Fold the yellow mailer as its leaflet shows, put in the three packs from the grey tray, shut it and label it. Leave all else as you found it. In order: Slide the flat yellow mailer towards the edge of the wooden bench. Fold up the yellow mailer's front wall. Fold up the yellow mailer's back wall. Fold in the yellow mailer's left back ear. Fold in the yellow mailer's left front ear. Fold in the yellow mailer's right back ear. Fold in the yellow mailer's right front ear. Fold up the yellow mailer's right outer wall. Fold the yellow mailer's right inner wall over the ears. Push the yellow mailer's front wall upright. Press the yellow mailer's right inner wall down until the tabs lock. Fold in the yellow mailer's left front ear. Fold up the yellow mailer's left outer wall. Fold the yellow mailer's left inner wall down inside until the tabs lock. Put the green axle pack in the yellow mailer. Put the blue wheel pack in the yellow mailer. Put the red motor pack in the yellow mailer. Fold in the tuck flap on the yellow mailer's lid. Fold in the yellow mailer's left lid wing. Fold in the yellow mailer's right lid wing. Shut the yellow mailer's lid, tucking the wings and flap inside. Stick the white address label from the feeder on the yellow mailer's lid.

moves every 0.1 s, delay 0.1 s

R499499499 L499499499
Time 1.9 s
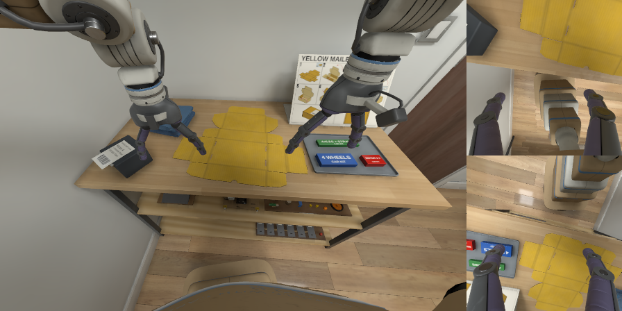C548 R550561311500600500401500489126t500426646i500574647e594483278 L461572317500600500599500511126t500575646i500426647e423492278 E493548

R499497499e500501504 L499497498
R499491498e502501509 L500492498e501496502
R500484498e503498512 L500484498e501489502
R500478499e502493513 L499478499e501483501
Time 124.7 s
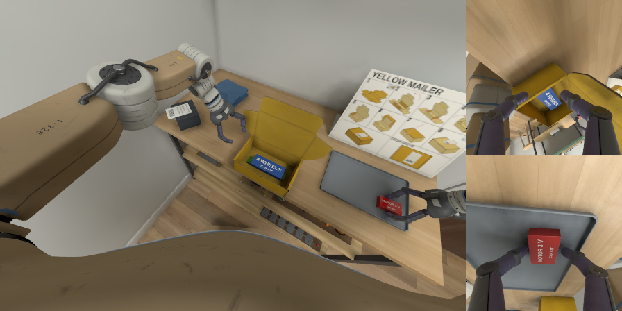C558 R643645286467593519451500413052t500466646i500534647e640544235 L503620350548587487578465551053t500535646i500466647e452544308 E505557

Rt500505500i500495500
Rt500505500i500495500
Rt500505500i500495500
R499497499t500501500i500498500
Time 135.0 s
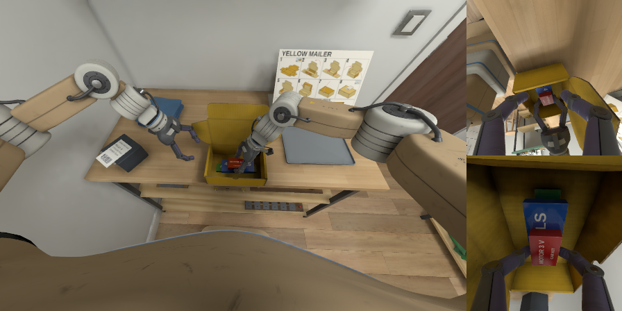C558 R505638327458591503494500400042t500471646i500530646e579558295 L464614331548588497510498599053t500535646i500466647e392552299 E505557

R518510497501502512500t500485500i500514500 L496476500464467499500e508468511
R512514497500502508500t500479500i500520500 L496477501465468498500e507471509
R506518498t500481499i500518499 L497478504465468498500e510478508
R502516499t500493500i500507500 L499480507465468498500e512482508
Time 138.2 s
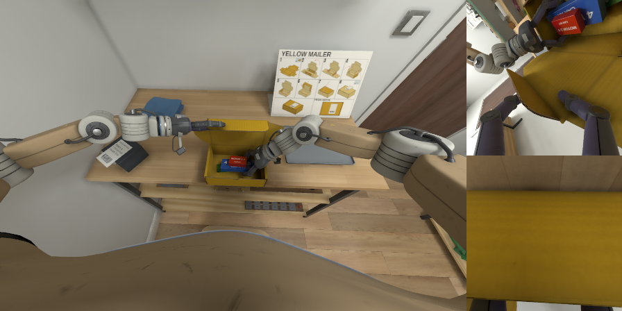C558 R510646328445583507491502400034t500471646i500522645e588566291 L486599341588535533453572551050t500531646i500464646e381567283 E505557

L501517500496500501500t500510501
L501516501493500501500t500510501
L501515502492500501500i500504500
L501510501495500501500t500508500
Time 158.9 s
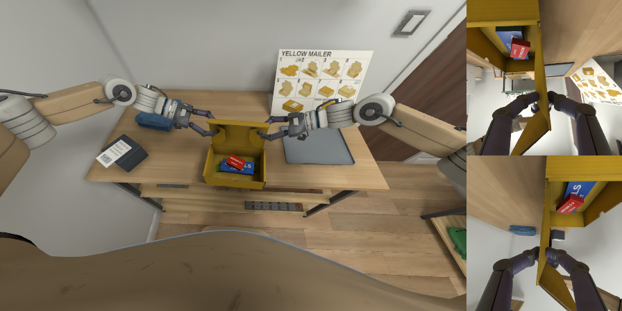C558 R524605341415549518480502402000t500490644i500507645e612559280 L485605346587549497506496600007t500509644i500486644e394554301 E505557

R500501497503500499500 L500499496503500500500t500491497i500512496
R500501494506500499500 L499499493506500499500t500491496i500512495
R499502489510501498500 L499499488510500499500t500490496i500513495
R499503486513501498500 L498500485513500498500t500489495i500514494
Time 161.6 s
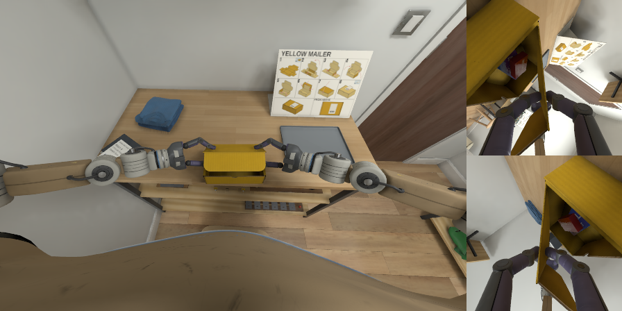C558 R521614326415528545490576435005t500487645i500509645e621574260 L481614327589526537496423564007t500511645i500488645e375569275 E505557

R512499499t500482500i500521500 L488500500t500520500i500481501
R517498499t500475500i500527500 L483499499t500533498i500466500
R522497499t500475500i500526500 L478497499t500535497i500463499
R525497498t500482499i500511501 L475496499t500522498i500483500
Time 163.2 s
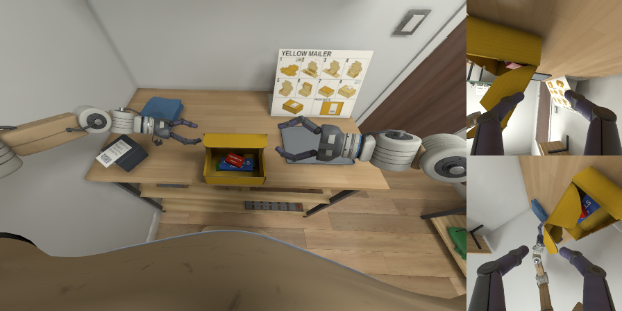C558 R535589320417535544499576435050t500466646i500533647e635554253 L464616350587547517469525592067t500542646i500459646e382560289 E505557

L525508507463491496500
L534508504465492496500
L547509498473494497500
L553508495483496498500
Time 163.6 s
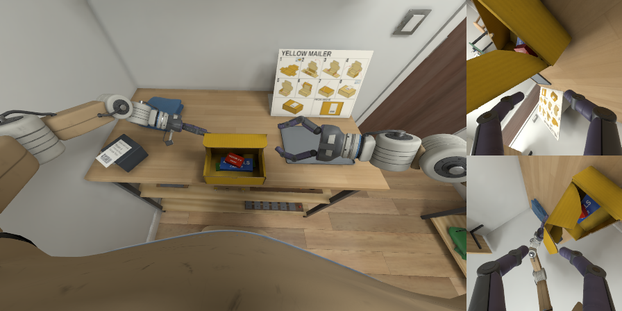C558 R535589320417535544499576435050t500466646i500533647e635554252 L478620352588547503463565566067t500542646i500459646e398563299 E505557

L538506494492498500500
hold
L500499498500499500500
hold
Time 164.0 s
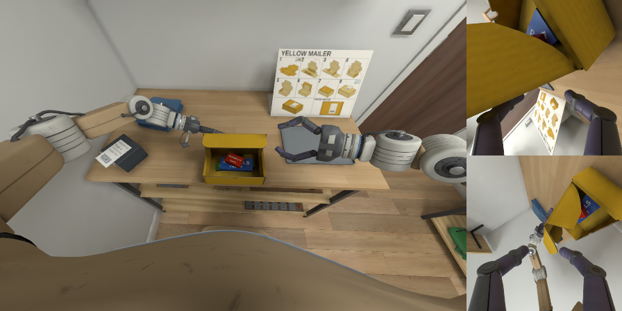C558 R535589320417535544498576436050t500466646i500533647e634554252 L487622351588547502462570560067t500542646i500459646e403566301 E505557

hold
L500498499
hold
L499498499
L498498499
hold
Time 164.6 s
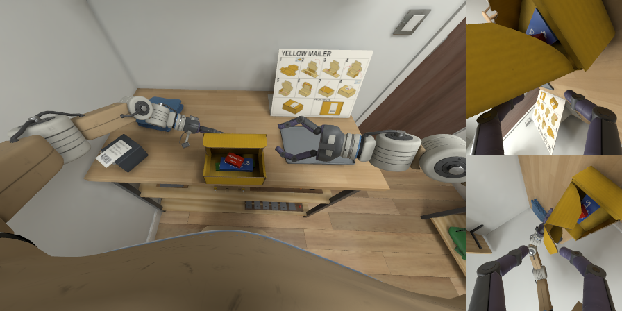C558 R535589320417535544498576436050t500466646i500533647e634554252 L487621351589547502462570560067t500542646i500459646e403566300 E505557

hold
hold
R482490507500500497500t500494500i500506500
R464481514500500495500 L500499498
R453477517500500494500
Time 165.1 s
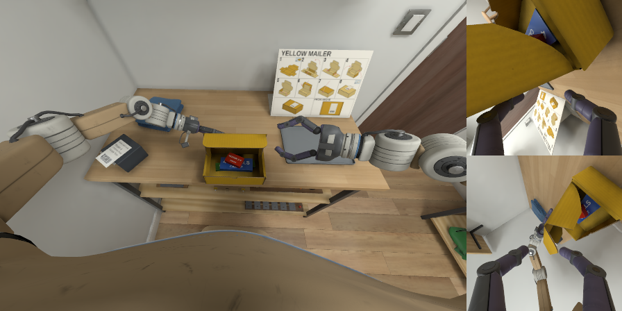C558 R530587322418537544500576436055t500464646i500535647e630555260 L487621351588547502462570560067t500542646i500459646e403566301 E505557

R452480516500501493500
R451487511499501492500 L500499498
R449494507499501491500 L500499498500501500500
R448500503499501491500e448486545 L500499498
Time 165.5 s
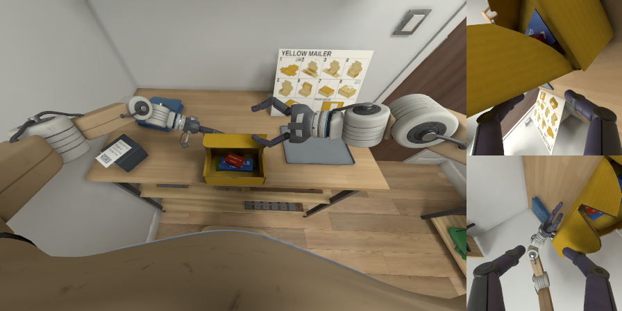C558 R511581328422545543507575435062t500460646i500538647e615552280 L487622351589547502462570560067t500542646i500459646e404566300 E505557

R451504501500501491500
R469509499500501494500
R488514496 L501499496
R500517489 L502500493
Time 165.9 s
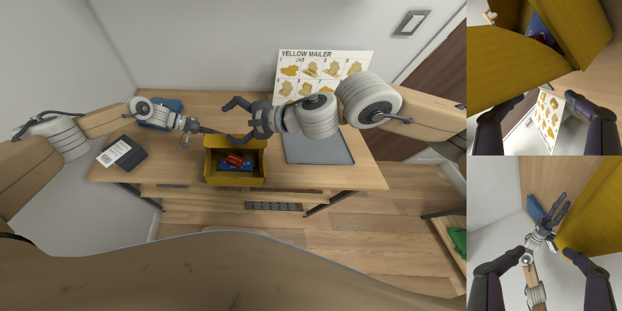C558 R495584329428553544514574434062t500460646i500539647e601551290 L488622351589546501463570561067t500542646i500459646e405566300 E505557

R502517484 L501501490
R501519480 L500502489
R501519480 L500502490
R500520481 L500503490
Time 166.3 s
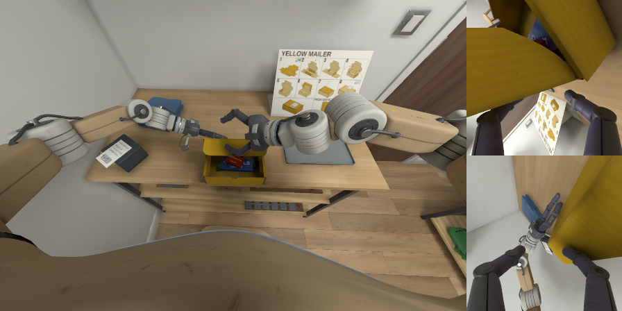C558 R495592323428553544514574434061t500460646i500538647e602558288 L487623347588547501462570561067t500542646i500459646e401568298 E505557

R500521483i500502500 L501503490
R500520485 L500503491
R501520487i500503500 L500504491501500500500
R501524487 L499503492506503500500
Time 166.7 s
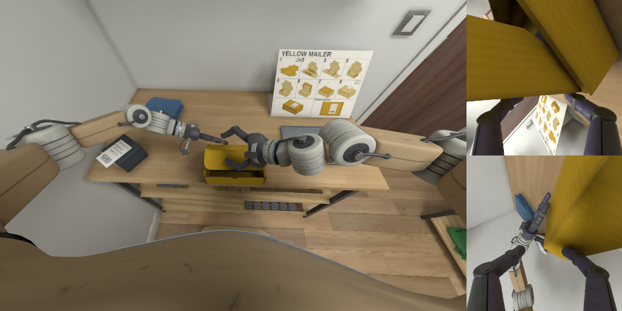C558 R495601317428553544514574434060t500460646i500537646e603566284 L487625344588547501462570561067t500542646i500459646e399569296 E505557

R500528487i500504500 L500502493512505501500
R500527490 L500502494513506501500
R501522494i500504500 L499502495510505501500
R501513499i500504500 L499500497506503501500
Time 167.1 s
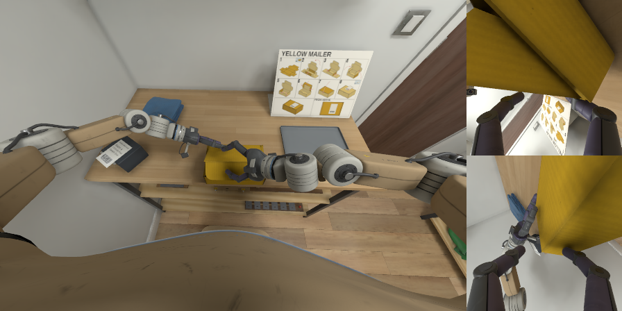C558 R495612313428553544514574434062t500460646i500539646e603575278 L487627342588547502466560572067t500542646i500459646e398570295 E505557

R501505501
R500501503 L501498499499499500500
R500498504 L501498500497498499500
R500498505i500500501 L501498499497499499500
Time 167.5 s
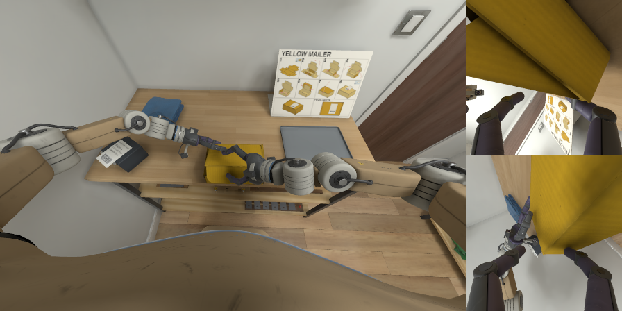C558 R495614314428553544514574434065t500460646i500542646e603575277 L487627342588547503466558574067t500542646i500459646e397570295 E505557

R501499506 L501498499498499500500
R501502506i500498501 Lt500499500
R501503507i500497500
R500502507i500496500 L500498498499500500500t500498500
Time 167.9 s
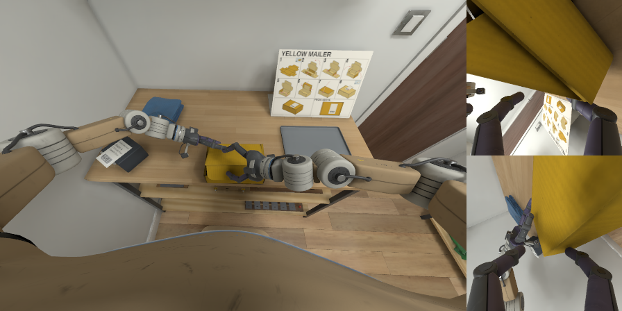C558 R495615316428553544514573434066t500460646i500543647e603575278 L487627342588547503465560572068t500543646i500459646e398570295 E505557

R500500507 Lt500497500
R500500506i500495500
R500501505i500494500 L501500497500501500500t500495500
hold
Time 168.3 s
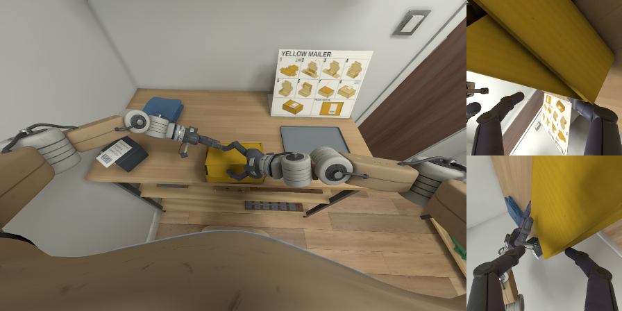C558 R495616318427554543514573433065t500460646i500542646e603574278 L487627343588547503465560572069t500545646i500459646e398570296 E505557

R500500504i500493501 Lt500494500
Lt500493500
Ri500493501
Ri500492501 Lt500492500
R500499503 L502499497
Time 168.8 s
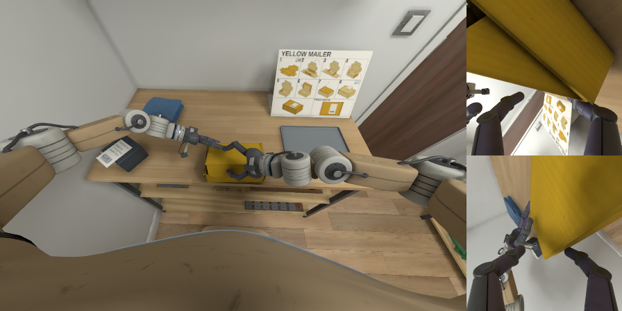C558 R495616318427554543515572433065t500460646i500542647e603574279 L487627343588547503466560573069t500544646i500459646e398569296 E505557

R500498500i500491500 L501499500500500500500t500492500
R499496497502500500500i500491500 L501499503500499499500t500491500
R499492498i500491500 L501498503498498499500
R499489501e500492506 L501497501495498499500
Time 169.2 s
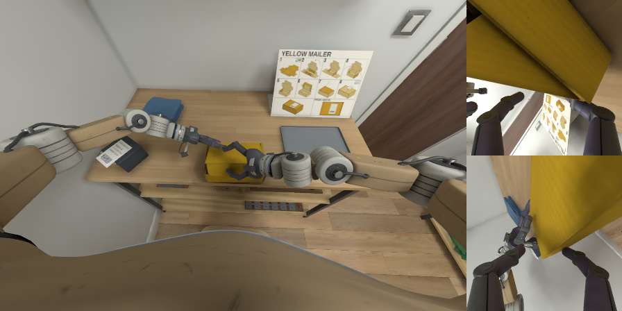C558 R495615317428554543515573433059t500460646i500535647e603574278 L487627344588547503465560572064t500539646i500459646e399570296 E505557

R500487504i500497500 L501497500495498500500
R500488506i500498500 L501497499496498500500t500497499
R500491507i500499500
R500496507i500501500 L501498498500500500500t500498499
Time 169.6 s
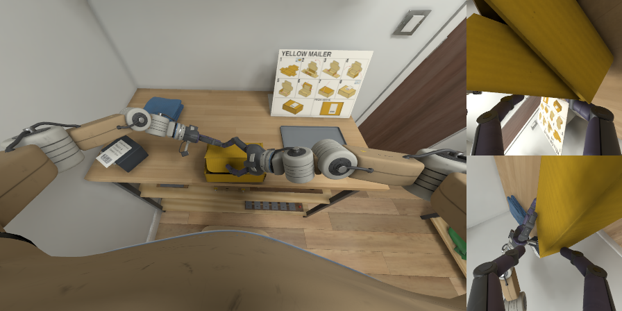C558 R495611319427554543515573433058t500460646i500534647e603570281 L487626344588547503464564567064t500540646i500459646e399570296 E505557

R500500506 L500499498502501500500
R500503505i500502500 L500499498503502500500
R500503503 Lt500497500
Ri500501500 Lt500498500
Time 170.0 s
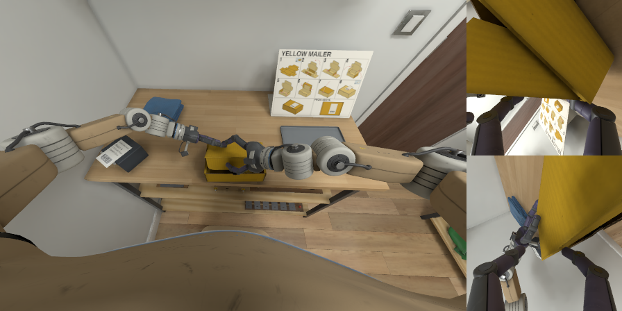C558 R495612321427554543515573433061t500460646i500538647e602570281 L487627344588547503465562570065t500540646i500459646e399569296 E505557

L501498498
hold
Ri500500501 Lt500498500
R501503500i500500501 L501499497503501500500
R501506499i500499500 L500500496505502501500
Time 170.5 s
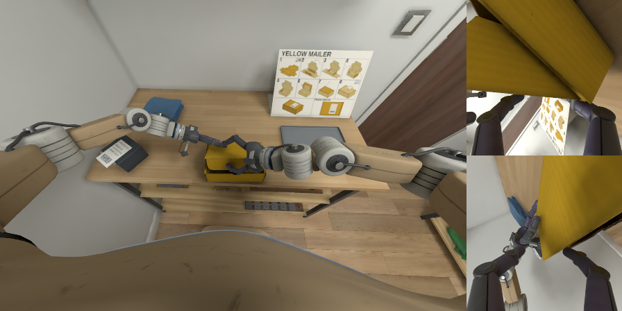C558 R495612321427554543515573433063t500460646i500540647e602571281 L487627344588547503465561571066t500541646i500459646e399569296 E505557

R500508498 L500500496507503501500t500498500
R500506498 L500501496507503501500
R501506497 L500501496508503501500
R501506497 L500501496508503501500t500498500
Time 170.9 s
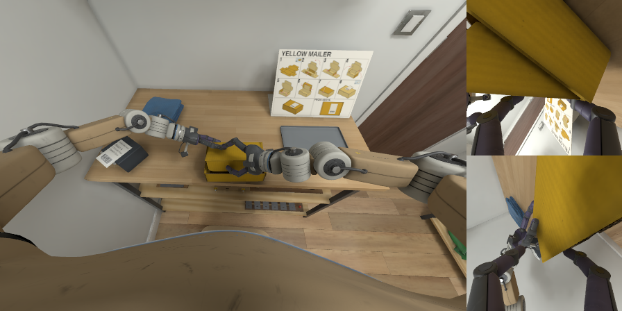C558 R495615320427554543515573433063t500460646i500539646e602573280 L486627344588548504467553578066t500541646i500459646e398569295 E505557

R501506497 L500502496508503502500
R501506496 L500502496507503502500
Le500496502
Ri500496500
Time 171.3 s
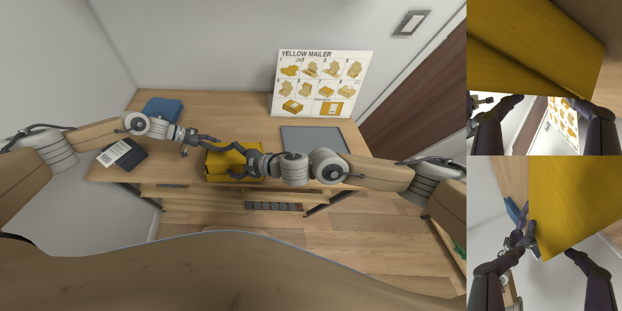C558 R495618319427554543515573434064t500460646i500541647e602575278 L486628343587549506469546583066t500541646i500459646e397569295 E505557

Ri500495500 L499500497501501500500i500501501
Lt500499500
hold
R501498499i500494499 L500501498
R505493494 L500502498503500502500
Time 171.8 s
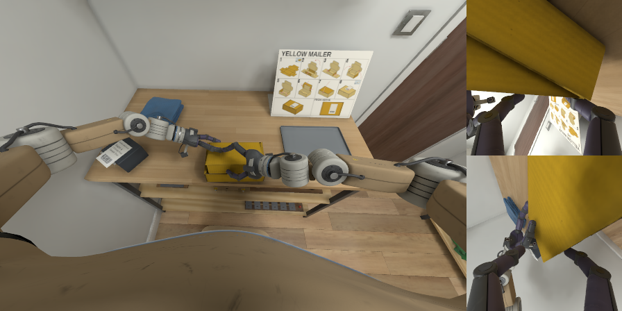C558 R495618319427554543515573434064t500460646i500541647e602575278 L486628343588548505470545584066t500541646i500459647e396569295 E505557

R513488489i500494499 L499502498505501502500
R530482489 L499503497508502503500i500501500
R546479494498501501500i500502500 L499503497510503503500
R548484502491507503500i500503501 L499504497511504503500t500500499i500501499
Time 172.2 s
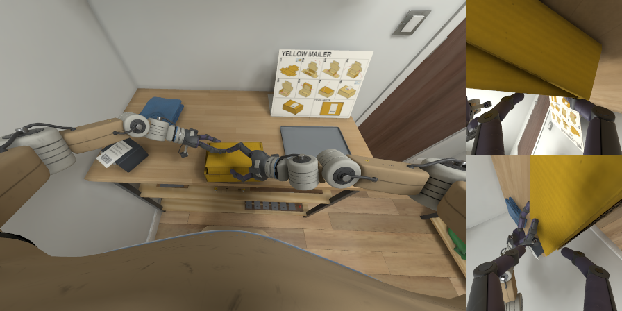C558 R503613316428553544514574434059t500460646i500535646e613570274 L486629343587549507471538588066t500541646i500458647e395569295 E505557

R542491509483513505500 L499504497512504504500
R532498513478516506500 L498504497513503504500t500501500i500501499
R526501515477517507500i500501500 L498504497513503503500
R522504515477517507500 L498504497511502502500
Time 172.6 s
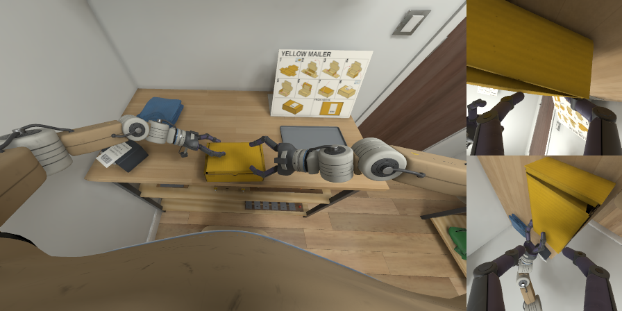C558 R519611320431559543496556417062t500460646i500539647e620563270 L486630342585552511474522594066t500541646i500459646e393569293 E505557

R522504515477517507500 L498503497509500501500i500501500
R522504515477517506500 L499501498
R523503515477517506500e501488505
R522503515477517507500e501489505 L499502499501500501500i500501501
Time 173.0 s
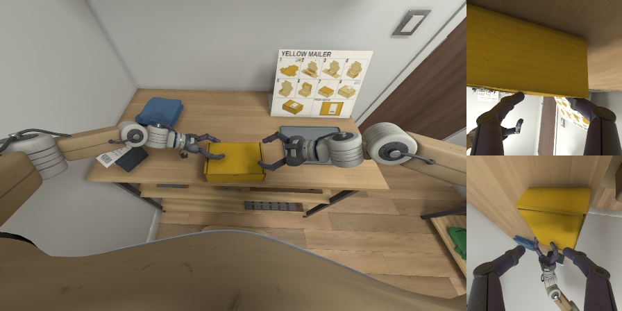C558 R529613326435565539470526408062t500460646i500539647e622559271 L486631342585551516474513596066t500542646i500459646e392570292 E505557

R521503514478516506500
R513502509486510504500
hold
R500499499
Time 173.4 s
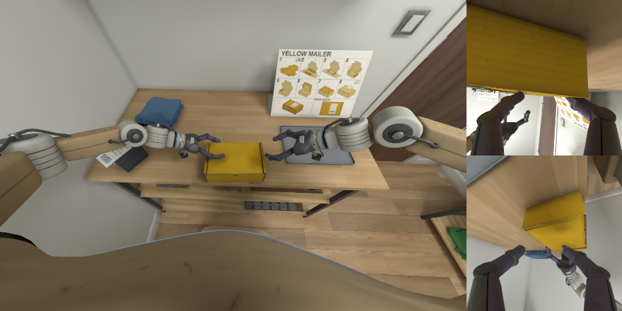C558 R536614331436569534453500412062t500460646i500539647e622556272 L486631342585550516474513596066t500542646i500459646e392570292 E505557

hold
L497499500t500494500i500507500
R500499499 L485482503t500488500i500512500
L471465506501500500500t500492500
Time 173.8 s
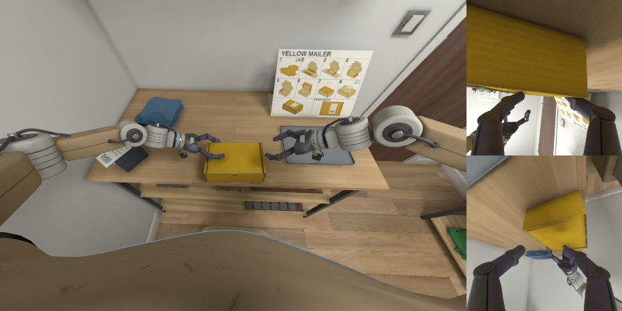C558 R535614331436569534453500412062t500460646i500539647e622556272 L483629342584551516474513596057t500537646i500463647e390568292 E505557

L457461499499496496500t500499500i500507500
L448471488495491490500t500487497i500519495
L444486477492486484500t500495500i500504500
L443496472490482480500
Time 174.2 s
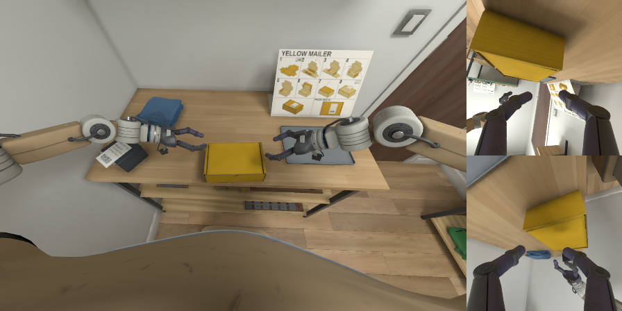C558 R536614331436569534453500412062t500460646i500539647e622556272 L464617339588542523465522591030t500526645i500479644e374562279 E505557

L443501469489480478500t500494499i500508499
L443502468488480477500t500500501i500498501
L443502467488480476500
L444502468489479476500t500503501
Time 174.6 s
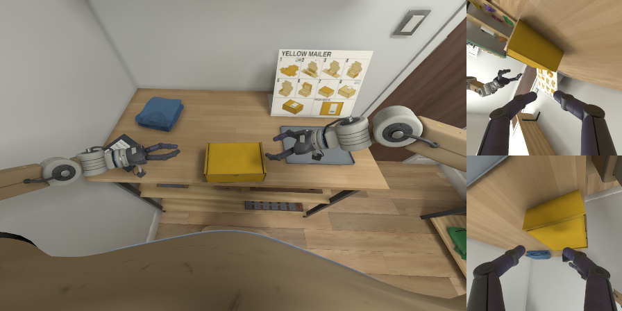C558 R536614331436569534453500412062t500460646i500539647e622556272 L441617328588521543453549573031t500525646i500478646e364560258 E505557

L443503469489478476500e496505471
L441505472488478476500i500498500
L442508479488478476500
L440512485488477475500
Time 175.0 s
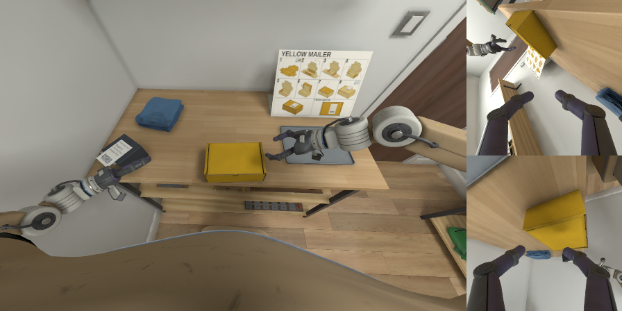C558 R536614331436569534453500412062t500460646i500539647e622556272 L417619319576504565455575548035t500526646i500474647e363564247 E505557

L439514488488476474500
L441514490488476474500
L441515491487476475500
L441515492487476476500
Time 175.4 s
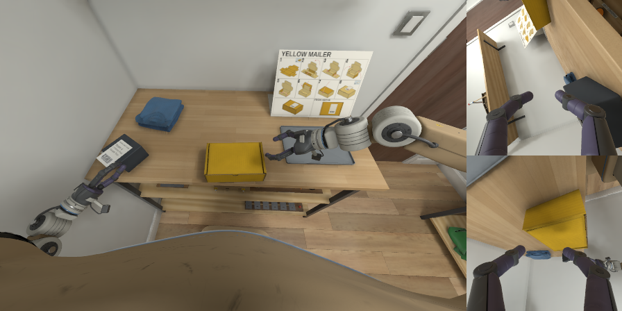C558 R536614331437569534453500412062t500460646i500539647e622556273 L392625316551496586474594520036t500526646i500474646e370577236 E505557

L440517492487476476500
L446517492489478478500
L466512494493485485500
L487505496
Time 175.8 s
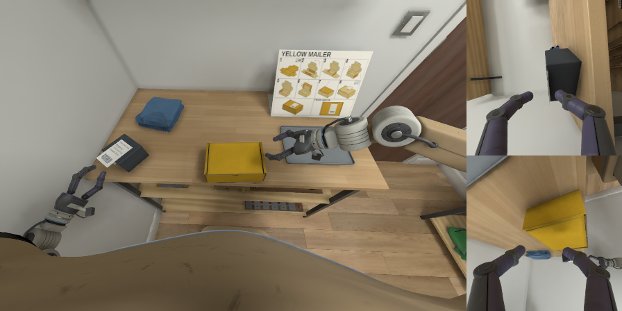C558 R536614331437569534453500412062t500460646i500539647e622556273 L371631314526499597499600501036t500526646i500474646e376583229 E505557

hold
hold
hold
hold
hold
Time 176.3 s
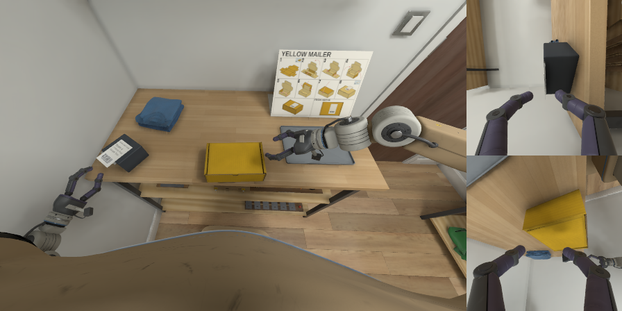C558 R536614331437569534453500412062t500460646i500539647e622556273 L370632314524499597500600501036t500526646i500474646e376584229 E505557

L501499499
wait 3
L504498513500499500500t500495500i500505500
L507498525
L507498528t500495500
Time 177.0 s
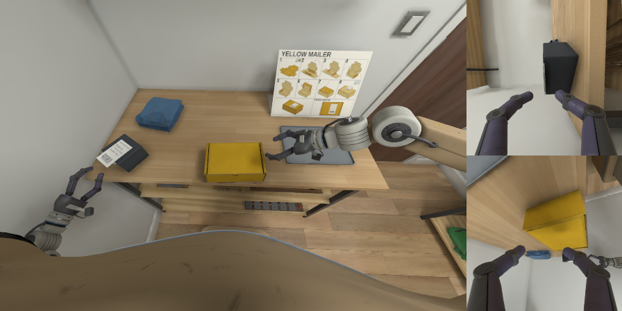C558 R536614331437569534453500412062t500460646i500539647e622556273 L371632318523499597500600501032t500524646i500476646e375584232 E505557

L506499522t500495500i500505500
L504499514t500495500i500505500
L502498506t500495500
L501498501t500495500i500505500
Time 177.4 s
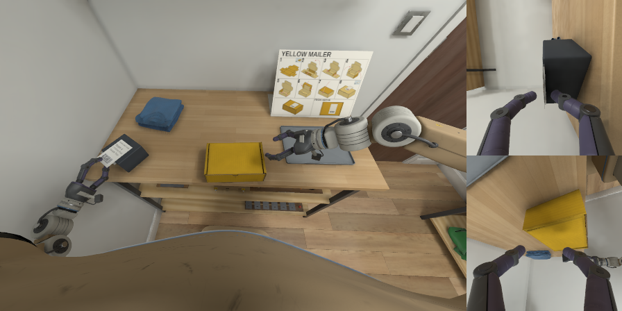C558 R536614331437569534453500412062t500460646i500539647e622556272 L373632326523499597500600501020t500518646i500481646e375584235 E505557

Lt500495500i500505500
Lt500495500i500505500
Lt500495500i500505500
Lt500495500i500505500
